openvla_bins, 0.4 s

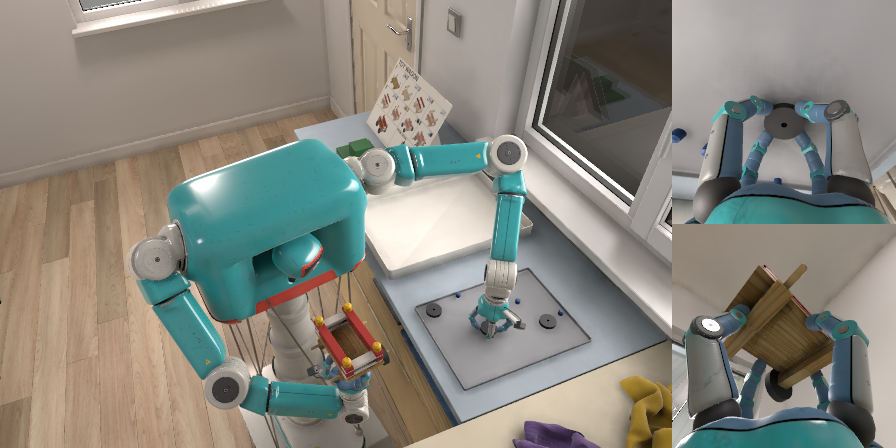R 26 256 1046, -7 -73 -68, 48 57 -67, 93, tips 0 -53 123, 39 0 123, 0 53 123, -41 0 124. L 414 279 1406, 7 73 68, -22 68 -70, 38, tips 0 25 122, 25 0 122, 0 -27 122, -27 0 122. Base. Camera 1203, -6 -73 -68

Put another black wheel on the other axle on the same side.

128 128 128 128 128 128 159 128 128 128 128 128 128 128 128 128 128 128 128 100 99 86 119 108 143 47 128 128 128 128 128 129 128 128 128 128 128 128 128 128 128
